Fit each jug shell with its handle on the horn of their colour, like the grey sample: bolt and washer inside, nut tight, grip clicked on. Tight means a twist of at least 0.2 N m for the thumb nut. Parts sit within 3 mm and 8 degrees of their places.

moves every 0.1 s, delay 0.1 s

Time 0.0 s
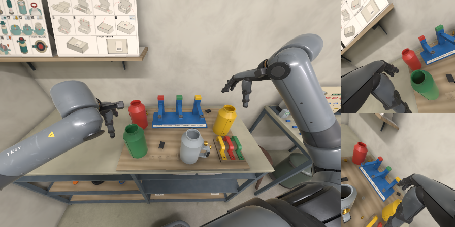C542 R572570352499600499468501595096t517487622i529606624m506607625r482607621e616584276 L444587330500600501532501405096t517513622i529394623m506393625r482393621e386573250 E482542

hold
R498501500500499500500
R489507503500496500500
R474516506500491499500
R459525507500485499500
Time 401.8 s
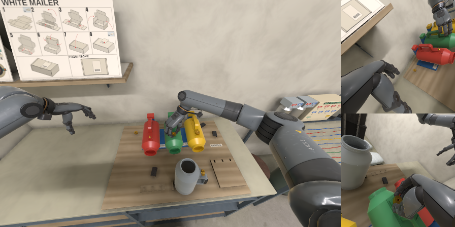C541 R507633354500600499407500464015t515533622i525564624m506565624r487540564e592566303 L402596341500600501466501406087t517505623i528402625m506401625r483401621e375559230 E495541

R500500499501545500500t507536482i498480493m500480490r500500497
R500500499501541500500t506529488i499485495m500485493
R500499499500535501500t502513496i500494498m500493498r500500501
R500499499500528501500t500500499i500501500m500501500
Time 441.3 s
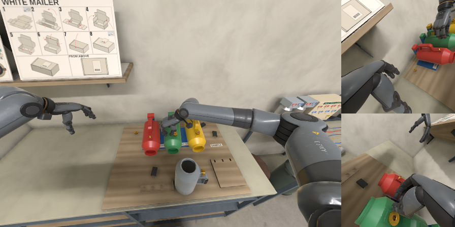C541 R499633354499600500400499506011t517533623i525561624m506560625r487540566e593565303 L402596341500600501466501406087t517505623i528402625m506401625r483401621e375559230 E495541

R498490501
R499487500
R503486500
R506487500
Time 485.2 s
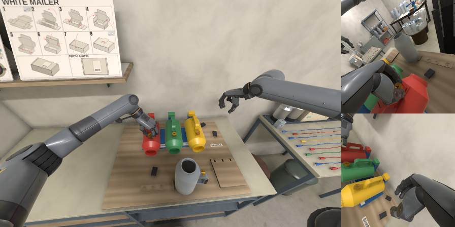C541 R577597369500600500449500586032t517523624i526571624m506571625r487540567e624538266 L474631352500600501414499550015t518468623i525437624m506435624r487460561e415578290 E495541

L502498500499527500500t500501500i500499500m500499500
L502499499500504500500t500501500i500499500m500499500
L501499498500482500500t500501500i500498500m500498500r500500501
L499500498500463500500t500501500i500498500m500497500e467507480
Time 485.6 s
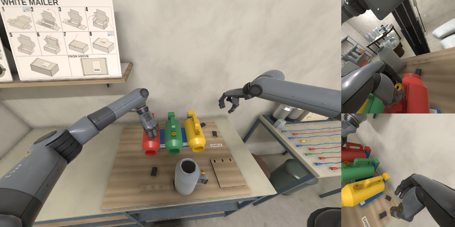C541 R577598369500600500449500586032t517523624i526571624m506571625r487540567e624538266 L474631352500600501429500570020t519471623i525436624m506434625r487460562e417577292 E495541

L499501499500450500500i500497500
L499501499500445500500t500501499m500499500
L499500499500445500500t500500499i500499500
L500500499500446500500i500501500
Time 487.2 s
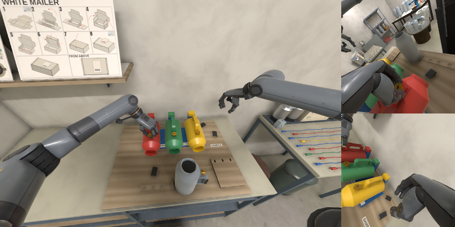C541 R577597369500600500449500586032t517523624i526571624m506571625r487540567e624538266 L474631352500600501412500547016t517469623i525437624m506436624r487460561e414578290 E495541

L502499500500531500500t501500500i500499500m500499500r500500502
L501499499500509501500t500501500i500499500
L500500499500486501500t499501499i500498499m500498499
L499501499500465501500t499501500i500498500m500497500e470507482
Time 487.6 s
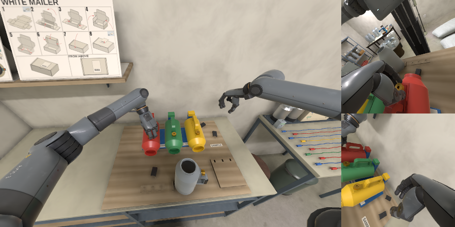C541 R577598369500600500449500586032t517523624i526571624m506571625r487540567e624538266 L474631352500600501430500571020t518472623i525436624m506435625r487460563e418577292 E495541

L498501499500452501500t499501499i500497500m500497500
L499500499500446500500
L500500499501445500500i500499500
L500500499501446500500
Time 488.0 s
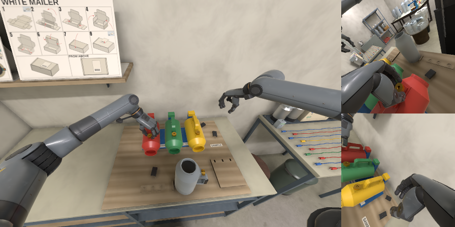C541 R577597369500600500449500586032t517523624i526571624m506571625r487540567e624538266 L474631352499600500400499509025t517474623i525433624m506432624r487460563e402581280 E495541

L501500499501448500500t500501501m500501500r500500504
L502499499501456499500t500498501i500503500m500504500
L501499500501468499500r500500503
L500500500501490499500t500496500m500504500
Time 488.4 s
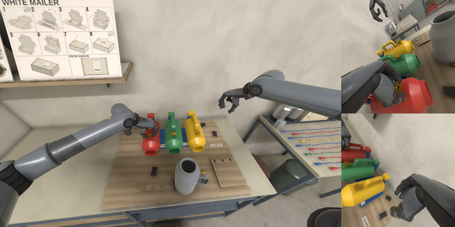C541 R577597369500600500449500586032t517523624i526571624m506571625r487540567e624538266 L474631352500600500417500444023t517474623i525434624m506434624r487460567e395583270 E495541

L500501500500512500500t500498500m500501500
L499501500499532501500t501484496i500506499m500508497r500500499e508494514
L499501501500545500500t504465485i499516495m500517492r500500497
L500500501500552499500t506454474i498522490m500524487
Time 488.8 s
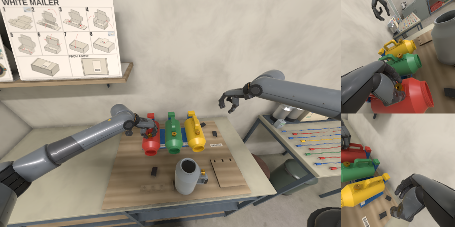C541 R577597369500600500449500586032t517523624i526571624m506571625r487540567e624538266 L474631352499600500406499466017t518470623i525437624m506435625r487460566e398581275 E495541

L501499501500554499500t505459478i498520492m500523488r500500497
L501499501499555500500t504462480m500524488r500500497
L501499501499555500500t503465483i499517493m500521490r500500497
L502499500500547500500t502470487i499514495m500518492r500500497
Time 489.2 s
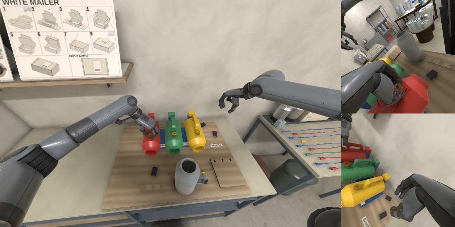C541 R577597369500600500449500586032t517523624i526571624m506571625r487540567e624538266 L474631352500600501410500543014t518468623i525438624m506435624r487460562e414578289 E495541

L502499500500536500500t501476491i499511497m500515494r500500497
L502499499500521500500t500481493i499508497m500513495
Lt500485495i500506498m500511496r500499497
L501500499500502501500t499489497i500504499m500509497
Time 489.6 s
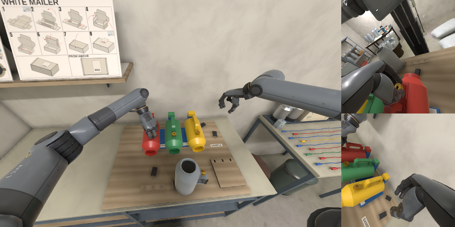C541 R577597369500600500449500586032t517523624i526571624m506571625r487540567e624538266 L474631352501600501437500577016t518469623i525438624m506435625r487460559e422576294 E495541

Lm500510496
Lt500487497r500499499
Lt500494498i500502499m500504498
Lt500499500i500499500m500499500r500500501
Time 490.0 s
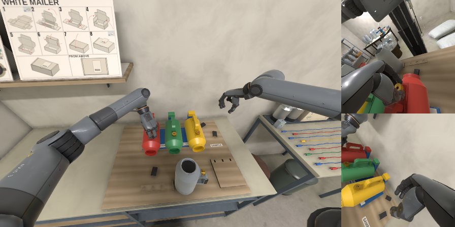C541 R577597369500600500449500586032t517523624i526571624m506571625r487540567e624538266 L474631352500600501437499578017t517471623i525438624m506435625r487458557e422576295 E495541

Lt500500499m500498500r500501501
Lt500501500i500498500m500498500
Lt500502500i500498500m500498500
Lt500503500i500496500m500497500
Li500498500
hold
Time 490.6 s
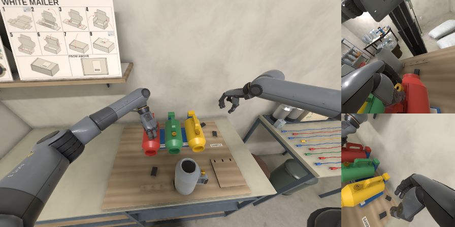C541 R577597369500600500449500586032t517523624i526571624m506571625r487540567e624538266 L474631352500600501437499578025t517474623i525434624m506431625r487459558e422576295 E495541

L499500500500484500500
L500500500500462500500e467506482
L498500499500449500500
R498499499 L498500498500446500500
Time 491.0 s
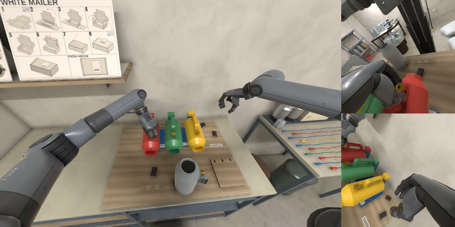C541 R577598369500600500449500586032t517523624i526571624m506571625r487540567e624538266 L474631352499600501414499551027t517475623i525434624m506430625r487459558e411578288 E495541

L499499498501446499500r500500502
L500499499501446499500i500499500m500503499r500501509
R502500500 L502500500500446500500t500496500i500503500m500507499
L503500500500448500500i500498500e486517472
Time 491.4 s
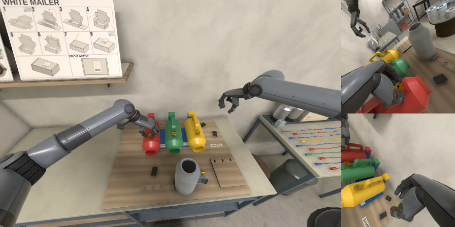C541 R577597369500600500449500586032t517523624i526571624m506571625r487540567e624538266 L473631352499600500403499474026t517475623i525433624m506432625r487460563e397581274 E495541

L502499500501468499500
L500499500502499498500t500501501i500499501m500501500
L499500500501526500500t502479494i499511498m500510496r500500499
L499500501500542501500t505460481i498522493m500520490r500500497
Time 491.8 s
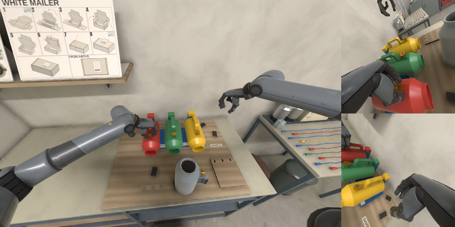C541 R577597369500600500449500586032t517523624i526571624m506571625r487540567e624538266 L474631352500600501414500449022t517473624i525433625m506435625r487460567e396584272 E495541

L501500501499550500500t507453472i498525489m500525486
L501499500499554499500t505460478i498522491m500523488r500500497
L501499500500555499500t504463481r500500497
L501499500500556500500t503467484i498520493m500520491r500500497
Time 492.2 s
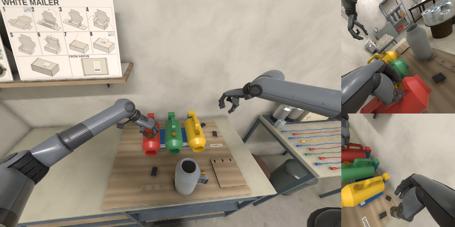C541 R577598369500600500449500586032t517523624i526571624m506571625r487540567e624538266 L474632352500600501402500520015t518468623i525436624m506436624r487460563e408580285 E495541

L501499500500549500500t501482494i499510497m500510496r500500499e540485531
L502499499499537500500t500499500i500499500m500499500r500500502
L501499499t500500499
L501499499500495501500t500500499i500498500m500498500
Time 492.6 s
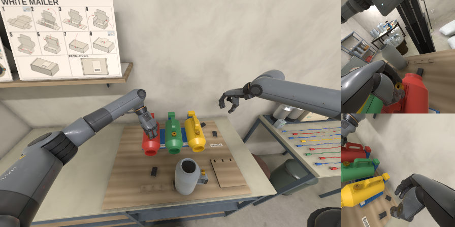C541 R577597369500600500449500586032t517523624i526571624m506571625r487540567e624538266 L474631352501600500433500574019t518471623i525435624m506436625r487460562e421575294 E495541

L499500499500473501500t500500499i500498500m500498500
L499501499500457501500t500501500i500497500m500497500
L499501498500448501500t500501500i500497500e456508468
L499500498501445500500
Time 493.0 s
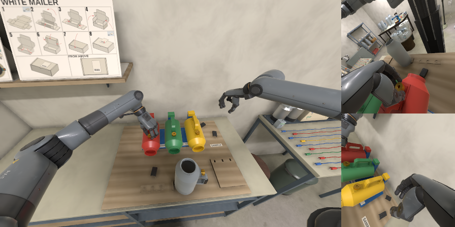C541 R577597369500600500449500586032t517523624i526571624m506571625r487540567e624538266 L474631352499600500407499538024t518473623i525432624m506433625r487460563e408579285 E495541

L500500499501445500500i500501500
L501500499500446500500
L501500499501452499500t499497501i500504500m500505500r500500503e484515472
L501499499501463499500t499498501i500504500
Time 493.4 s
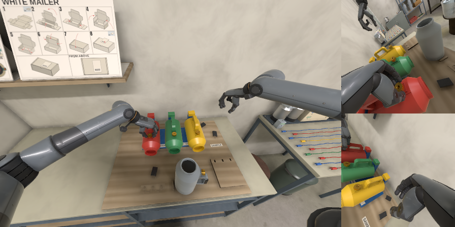C541 R577597369500600500449500586032t517523624i526571624m506571625r487540567e624538266 L474631352499600500408499460024t518473623i525432624m506432625r487460563e396582272 E495541

L501499500501480499500t499500501i500504500m500505500
L500500501501503500500t501484495i499507498m500508496
L499501501500525500500t504465485i499515494m500517491r500500497
L498501501500541501500t506458478i499518492m500520489
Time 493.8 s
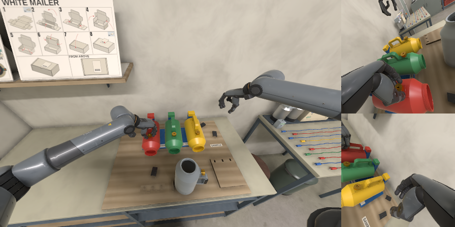C541 R577597369500600500449500586032t517523624i526571624m506571625r487540567e624538266 L474631352500600500415500447017t517470623i525437624m506436625r487460566e396582272 E495541

L500500501500550500500t504464483i499516494m500519491r500500497
L501499501500554499500t504464483i499517494m500521490r500500497
L501499501499555499500t504466484i499516494m500520490r500500497
L501500501499555500500t503469486i499514495m500518492
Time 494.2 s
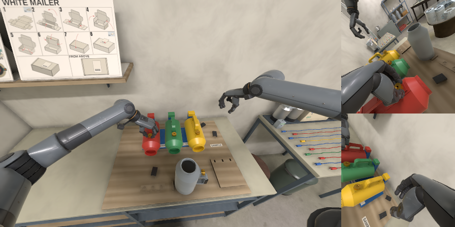C541 R577597369500600500449500586032t517523624i526571624m506571625r487540567e624538266 L474631352500600501401500516015t518468623i525439623m506435625r487460562e407579285 E495541

L501499500500551500500t502481494i499508498m500511496
L502499500500541500500t500497499i500501499m500502499r500500501
R500500499 L502499500500523500500t500501500i500499500m500499500r500500502
L501500499500499500500t500501500i500499500
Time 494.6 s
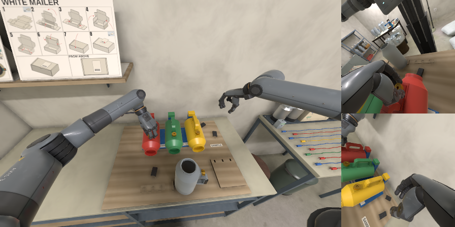C541 R577598369500600500449500586032t517523624i526571624m506571625r487540567e624538266 L474631352500600501432500573018t518470623i525437624m506435625r487460561e421576294 E495541

L500500499500478501500t499501500i500499500m500498500
L499501499500460501500t499501500i500498500m500497500
L499501499500450500500t500502500i500497500m500496500e458509470
L500500499500446499500t500502499i500497500m500498500
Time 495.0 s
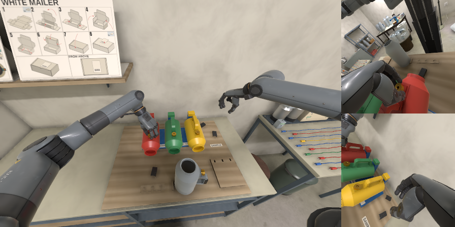C541 R577598369500600500449500586032t517523624i526571624m506571625r487540567e624538266 L474632352499600501409499541023t517473623i525435624m506432625r487460562e408580286 E495541

L501500499500445500500
L501500499500445500500i500500499
L501500499501450499500t499497501i500502501m500505500r500500504e481516469
L501499499501461499500t499498501m500506500
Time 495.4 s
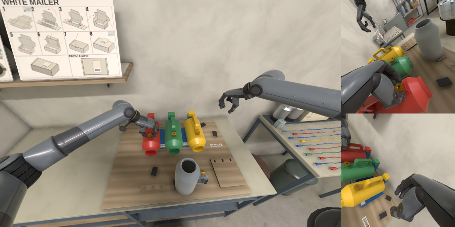C541 R577597369500600500449500586032t517523624i526571624m506571625r487540567e624538266 L474631352499600500407499462026t517474622i525433623m506431625r487460562e396583272 E495541

L501499500501478500500t500498501m500506500
L500500501501501500500t500496500i500504500
L499502500500522500500t502485496i499507498m500507497
L499501500500539501500t503472489i499513495m500513493r500500497
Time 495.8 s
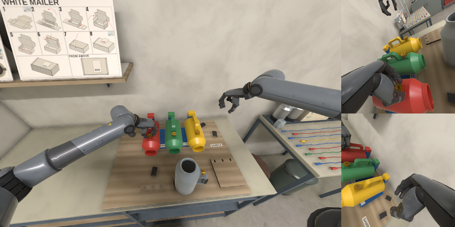C541 R577597369500600500449500586032t517523624i526571624m506571625r487540567e624538266 L474631352500600501416500446020t517472624i525436625m506436625r487460566e396584271 E495541

L500501500500549500500t503473489i499513495m500513493
L500500501499553499500t503471489i499515495m500516494r500500497
L500499501499555500500t503469487i499517494m500517493r500500497
L501499501500555500500t503466485i499518494m500518492r500500497
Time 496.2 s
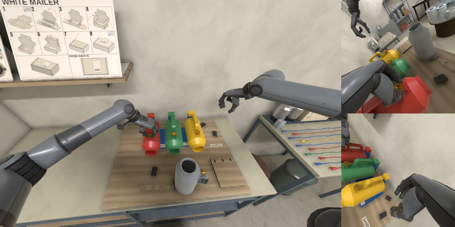C541 R577597369500600500449500586032t517523624i526571624m506571625r487540567e624538266 L474631352500600501401500514016t517469623i525437624m506437624r487460563e407580284 E495541

L501500500500552500500t503468486i499517494m500517492r500500497
L501499500500541500500t502473489i499514495m500514493r500500497
L501499500500528501500t502477492i499511497m500512495
L501499499500514501500t502481494i499509497m500510496r500499498
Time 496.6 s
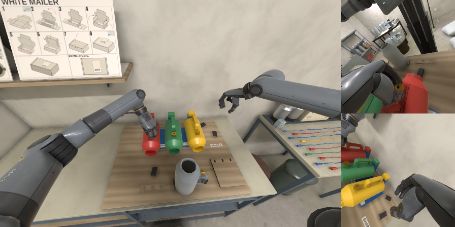C541 R577597369500600500449500586032t517523624i526571624m506571625r487540567e624538266 L474631352501600501432500573016t517470623i525437624m506437625r487460559e421577294 E495541

Lt501483495i499508498m500509497r500499498
L500500499t501486496i500507498m500508497
Lt501488497i500505498m500507497r500499499
Lt500492498i500504499m500505498
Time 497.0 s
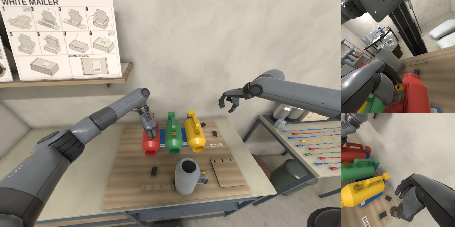C541 R577597369500600500449500586032t517523624i526571624m506571625r487540567e624538266 L474631352500600501437500578017t517470623i525437625m506437625r487459557e422576294 E495541

Lt500498500i500501500m500501500
Lt500500499i500499500m500499500r500501501
Lt500501500i500499500m500498500
Lt500501500i500498500m500498500
Lt500502500i500497500m500497500
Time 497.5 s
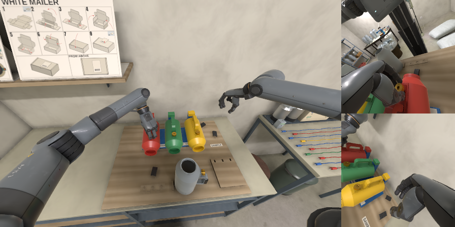C541 R577597369500600500449500586032t517523624i526571624m506571625r487540567e624538266 L474631352500600501437499578022t517473623i525435625m506435625r487459558e422576295 E495541

Lt500503500i500496500m500496500
Lt500503500
hold
Lt500500499r500500503
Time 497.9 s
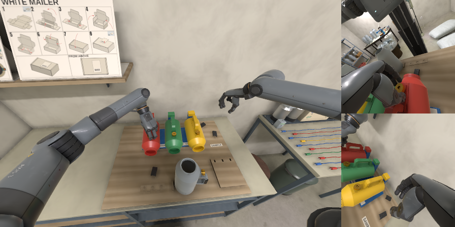C541 R577597369500600500449500586032t517523624i526571624m506571625r487540567e624538266 L474631352500600501437500578028t517476623i525432625m506431625r487459558e422576295 E495541

L500500500500494500500t500499500m500500499r500501505
L500500500500474500500r500501506
L499500500500455500500r500500505
L498500499500447500500r500500504e455510468
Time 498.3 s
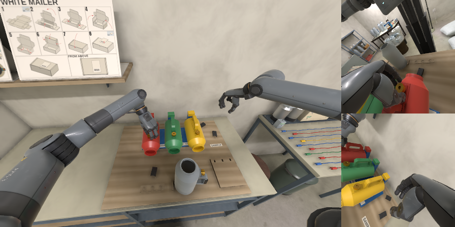C541 R577598369500600500449500586032t517523624i526571624m506571625r487540567e624538266 L474631352499600501414499551028t517476623i525432625m506431624r487460564e414579289 E495541

R498499499 L498500498500445500500
R500499499 L500500498500445500500
L502500499501446500500t500496500i500504500m500504500r500500501
L502500499501447499500t500495500i500505500m500505500e479511469
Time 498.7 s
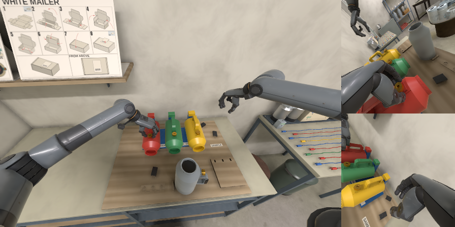C541 R577597369500600500449500586032t517523624i526571624m506571625r487540567e624538266 L474631352498600500404498474026t517475623i525432625m506432624r487460566e399582276 E495541

L502499499501455498500i500505500e491520474
L501499500501483499500t500498500i500501500m500501500
L500500500501514500500t502480494i499509497m500509496r500500498
L499501501500537500500t505464484i499518493m500518492r500500497
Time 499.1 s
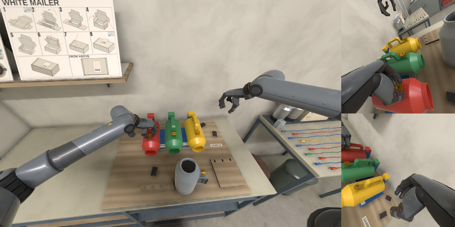C541 R577597369500600500449500586032t517523624i526571624m506571625r487540567e624538266 L474631352500600501414500449019t517471623i525436625m506435624r487460566e397586271 E495541

L500501501500549500500t506459479i498521491m500521490
L500500501500555500500t504464481i498519492m500520490r500500497
L501499501499556500500t503465483m500521490r500500497
L501499501499556500500t503467485i499518494m500520491r500500497
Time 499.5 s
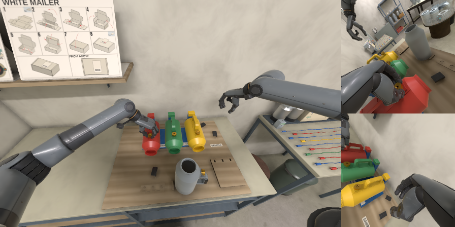C541 R577597369500600500449500586032t517523624i526571624m506571625r487540567e624538266 L474632352499600501402499522015t518468622i525438624m506435624r487460562e407581284 E495541

L502499500499553499500t502477491i499512496m500514494
L502499500499542500500t501493498i500503499m500504499r500500501e536486525
L502499500500527500500t500500499i500499500m500499500r500500502
L501500499500504500500t500500499i500498500m500498500
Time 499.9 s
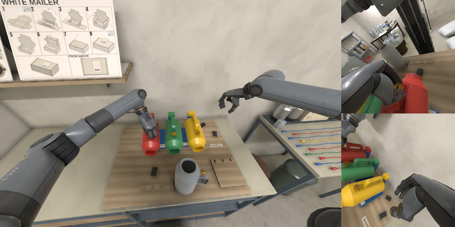C541 R577597369500600500449500586032t517523624i526571624m506571625r487540567e624538266 L474631352500600501433500574018t519470623i525437624m506434625r487460562e421576294 E495541

L501500499500482500500t499500500i500498500m500498500
L500500499500463501500t499501500i500498500m500497500
L499501499500451501500t500501500i500498500e458509470
L499500499500446500500i500498500
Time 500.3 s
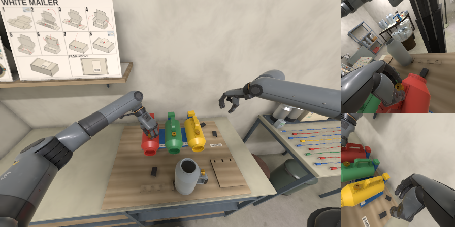C541 R577597369500600500449500586032t517523624i526571624m506571625r487540567e624538266 L474631352499600501406499535023t518472623i525434624m506431625r487460563e410579286 E495541

L500500499500445499500m500501500
L501500499501446500500
L501500498501449500500t499502501i500502500m500503500r500500504
L502499499501459499500t499503501i500504500m500505500e487511477
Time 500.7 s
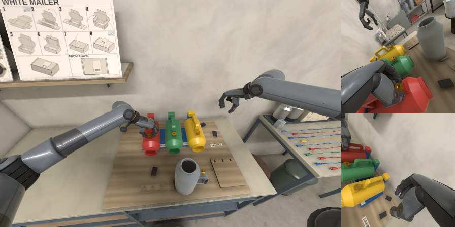C541 R577597369500600500449500586032t517523624i526571624m506571625r487540567e624538266 L474631352499600500409499458024t518473623i525433624m506432625r487460564e396581273 E495541

L501500500501472499500m500505500
L500501500501494500500t500495499i500501500m500502499
L499501500500517500500t502477494i499508498m500509496r500500498
L499501501499535500500t504461483i499517493m500517491r500500497
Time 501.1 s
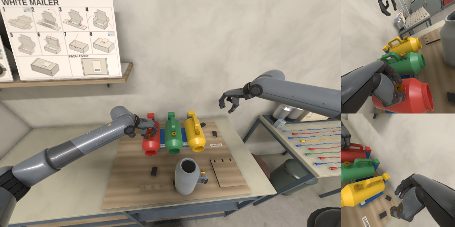C541 R577597369500600500449500586032t517523624i526571624m506571625r487540567e624538266 L474632352500600501415500448018t518471623i525436624m506436624r487460566e395583271 E495541

L500500501500547500500t506455475i498523490m500523488
L500499501500553500500t505457476r500500497
L501499501500555500500t505459477i498523490r500500497
L501499500499555500500t505462481i498522492m500522490r500500497
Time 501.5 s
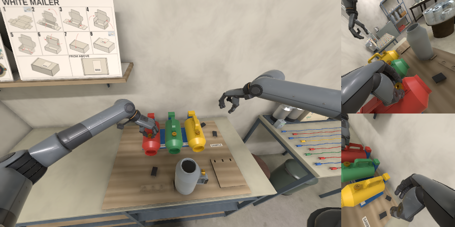C541 R577597369500600500449500586032t517523624i526571624m506571625r487540567e624538266 L474632352500600501402499518015t517468622i525437624m506436624r487460562e405580283 E495541

L501499500499554500500t504471488i499515495m500516494
L502499500499545500500t501488497i500506499m500506498r500500501
L502499500500532500500t500500499i500500499m500500499
L501499499500509500500t499500499i500499499m500499499
